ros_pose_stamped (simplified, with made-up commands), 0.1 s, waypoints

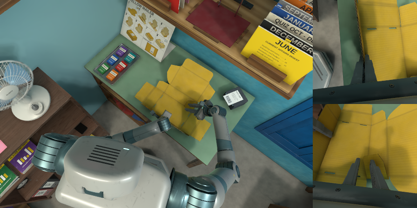R 595 -183 54, 21 61 -76, 95 -32 0, 29. L 486 -30 22, 40 13 -90, 89 -30 35, 3. Base. Camera 90 -107 1369, 33 10 -94, 30 -96 0
right_pose: {position: {x: 0.5953, y: -0.1832, z: 0.0535}, orientation: {x: -0.765, y: -0.545, z: -0.278, w: 0.201}}
right_gripper: {position: 0.0295}
left_pose: {position: {x: 0.4856, y: -0.0296, z: 0.0220}, orientation: {x: 0.778, y: 0.589, z: 0.206, w: 0.071}}
left_gripper: {position: 0.0026}
base: {forward: 0.0000, left: 0.0000, turn_left: 0.000}

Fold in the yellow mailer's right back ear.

right_pose: {position: {x: 0.5800, y: -0.2006, z: 0.0682}, orientation: {x: -0.765, y: -0.545, z: -0.279, w: 0.200}}
left_pose: {position: {x: 0.4850, y: -0.0300, z: 0.0185}, orientation: {x: 0.779, y: 0.590, z: 0.202, w: 0.067}}
left_gripper: {position: 0.0000}
